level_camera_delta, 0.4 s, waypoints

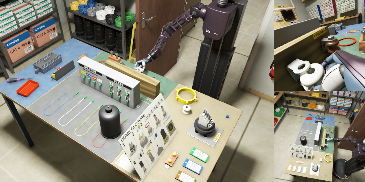R 14 1249 1512, -25 53 -81, -95 0 30, 24, tips 13 13 105, 12 61 106, 5 38 53, -8 36 47, -18 35 43. Base. Camera 1331, 0 70 72, 100 0 0

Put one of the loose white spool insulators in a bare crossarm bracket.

R490501478500500500485t501517497i502483496m500500499r500500500l501499501 B500500500
